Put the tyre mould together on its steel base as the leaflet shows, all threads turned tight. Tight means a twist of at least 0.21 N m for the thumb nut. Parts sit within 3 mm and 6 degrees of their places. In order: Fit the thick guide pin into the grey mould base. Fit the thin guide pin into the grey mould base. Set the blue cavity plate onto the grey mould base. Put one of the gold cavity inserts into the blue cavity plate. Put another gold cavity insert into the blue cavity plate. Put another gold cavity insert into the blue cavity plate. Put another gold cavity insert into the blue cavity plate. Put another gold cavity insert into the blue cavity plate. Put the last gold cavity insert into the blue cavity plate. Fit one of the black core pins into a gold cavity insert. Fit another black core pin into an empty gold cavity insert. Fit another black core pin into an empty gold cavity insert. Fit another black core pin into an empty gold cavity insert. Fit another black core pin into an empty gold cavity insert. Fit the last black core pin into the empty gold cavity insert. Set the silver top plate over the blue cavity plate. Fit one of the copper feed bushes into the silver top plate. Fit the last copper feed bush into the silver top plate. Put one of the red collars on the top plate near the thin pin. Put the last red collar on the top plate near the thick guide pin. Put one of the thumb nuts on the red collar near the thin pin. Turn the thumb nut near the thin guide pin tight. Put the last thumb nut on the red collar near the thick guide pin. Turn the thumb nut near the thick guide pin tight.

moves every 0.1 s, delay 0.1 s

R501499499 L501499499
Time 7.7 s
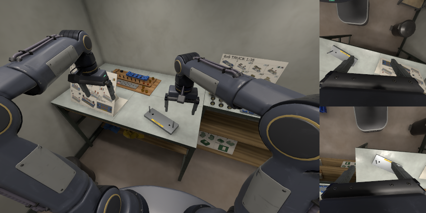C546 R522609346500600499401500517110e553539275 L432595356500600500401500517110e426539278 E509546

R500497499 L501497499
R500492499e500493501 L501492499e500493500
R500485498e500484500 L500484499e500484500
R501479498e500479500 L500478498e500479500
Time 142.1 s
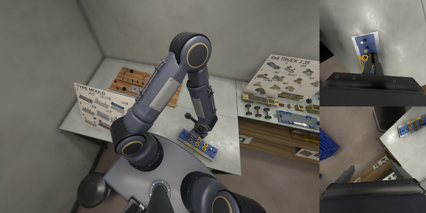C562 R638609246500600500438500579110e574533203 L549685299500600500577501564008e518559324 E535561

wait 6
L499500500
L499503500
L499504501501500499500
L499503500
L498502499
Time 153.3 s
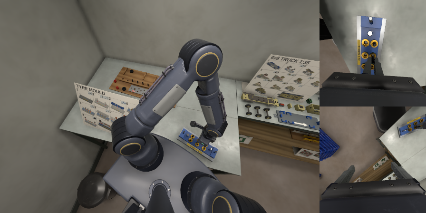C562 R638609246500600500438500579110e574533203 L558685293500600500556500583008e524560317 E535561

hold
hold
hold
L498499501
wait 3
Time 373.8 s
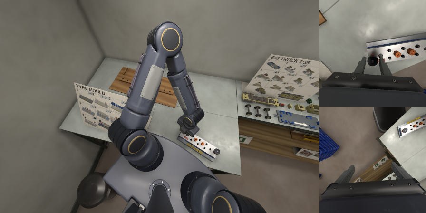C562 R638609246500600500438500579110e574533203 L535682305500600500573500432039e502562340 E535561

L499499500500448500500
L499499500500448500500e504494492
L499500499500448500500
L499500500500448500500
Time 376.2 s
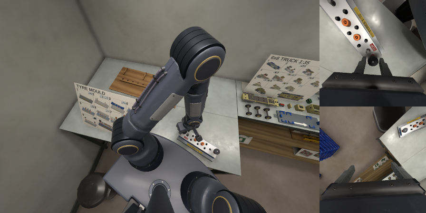C562 R638609246500600500438500579110e574533203 L535683305500600500404500471039e518548306 E535561

L499499500
hold
hold
hold
hold
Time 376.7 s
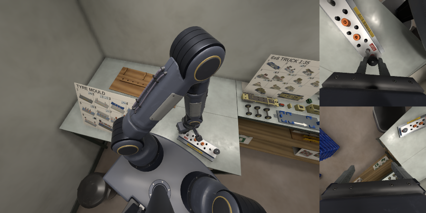C562 R638609247500600500438500579110e574533203 L535683305500600500404500471031e517548306 E535561

L499499500500503499500
L499499500500520499500e496501507
L499500500500540499500
L499500500500549499500
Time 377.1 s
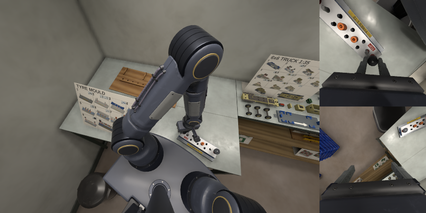C562 R638609247500600500438500579110e574533203 L535683305500600500400500491031e517548307 E535561

L499500500500552499500e493503517
L499500500500551499500
L499500500500551499500
L499500500500551500500
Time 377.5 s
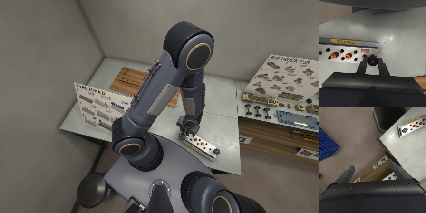C562 R638609247500600500438500579110e574533203 L535683305500600500423500564031e514549314 E535561

L499500500500551500500e490507523
L499500500500551500500
L499500500500552500500
L499500500500552500500
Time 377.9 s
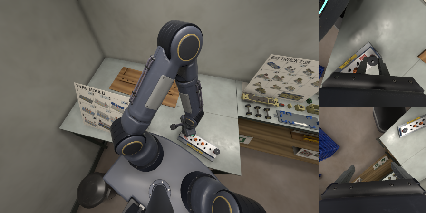C562 R638609246500600500438500579110e574533203 L535682305500600500490500600031e510552323 E535561

L499500500500551500500
L499500500500552500500
L499500500500551500500
L499500500500551500500
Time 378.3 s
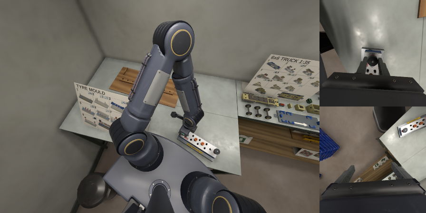C562 R638609246500600500438500579110e574533203 L535682305500600500563500577031e507555330 E535561

L499500500500550500500
L499500500500552500500
L499500500500552500500
L499500500500551500500
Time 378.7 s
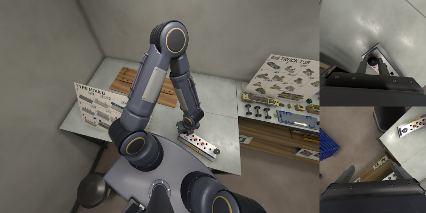C562 R638609246500600500438500579110e574533203 L535683305501600500599499511031e504558335 E535561

L499500500500551500500e494510513
L499500500500552500500
L499500500500553500500
L499500500500552500500
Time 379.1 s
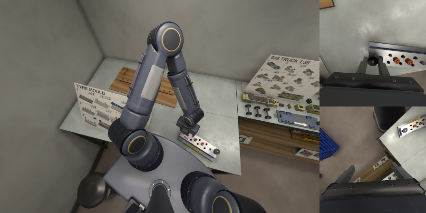C562 R638609246500600500438500579110e574533203 L535683305501600500579499438031e502562340 E535561

L499500500500549500500
L499500500500533500500
L499500500500513500500
hold
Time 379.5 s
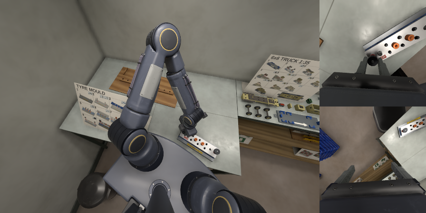C562 R638609246500600500438500579110e574533203 L535683305500600499532499405031e500565343 E535561

hold
L499500500500499500510
L499500500500499500508
hold
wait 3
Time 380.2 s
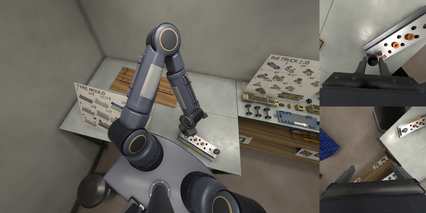C562 R638609246500600500438500579110e574533203 L535683305501600500531499405039e500565343 E535561

L499499498500498500500
L499499499500481500500
L499500500500460500500
L499500500500449500500e504495494
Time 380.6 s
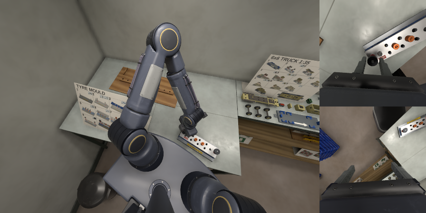C562 R638609246500600500438500579110e574533203 L535683305500600499542499409039e501564342 E535561

L499500499500448500500
L499499499500449500500
L498499500500449500500
L498499500500448500500
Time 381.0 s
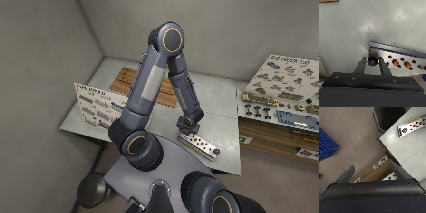C562 R638609246500600500438500579110e574533203 L535683305500600500593499463039e503561339 E535561

L499500499500448500500
L499500499500449500500e505495491
L499499500500448500500
L499499500500449500500
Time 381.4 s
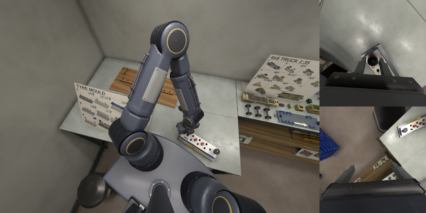C562 R638609246500600500438500579110e574533203 L535683305501600500592500540039e505558335 E535561

L499500500500447500500
L499500500500449500500
L499499500500449500500
L499499499500448500500
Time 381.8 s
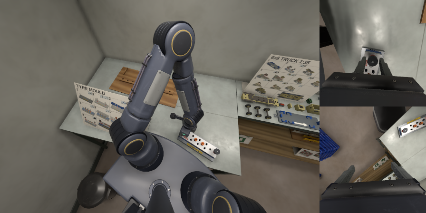C562 R638609246500600500438500579110e574533203 L535683305500600500538500592039e508555329 E535561

L499500499500448500500
L499500500500449500500
L499499500500449500500
L499499500500449500500e507495485
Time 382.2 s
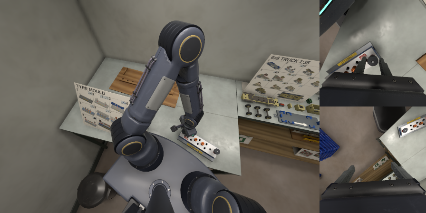C562 R638609246500600500438500579110e574533203 L535683305500600500461500592039e511551321 E535561

L499500499500449500500
L498500499500449500500
L498499500500449500500
L499499500500448499500
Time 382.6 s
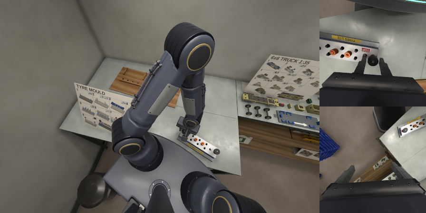C562 R638609246500600500438500579110e574533203 L535683305500600500408500539039e515549313 E535561

L499500500500451499500
L498500499500468500500
hold
hold
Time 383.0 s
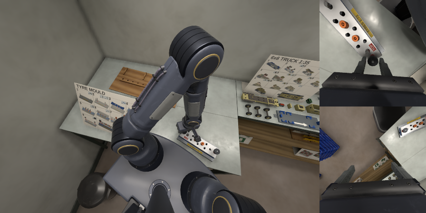C562 R638609246500600500438500579110e574533203 L535683305500600500403500474039e517548307 E535561

hold
L499499500500500500461
hold
hold
L499500500
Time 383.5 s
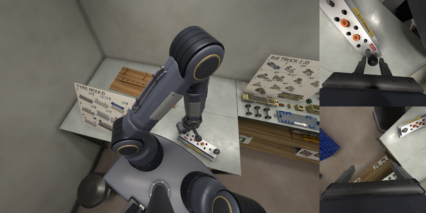C562 R638609246500600500438500579110e574533203 L535683305500600500404500473038e517548307 E535561

hold
hold
L499500500500510500500
L499500500500531500500e496502511
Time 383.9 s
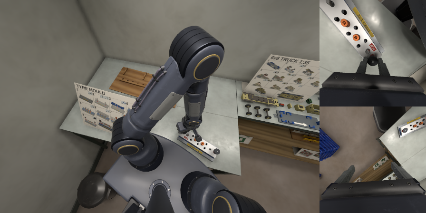C562 R638609247500600500438500579110e574533203 L535683305500600500403500474031e517548307 E535561

L499500500500546500500
L499500500500550500500
L499500500500552500500
L499500500500551500500e491506521
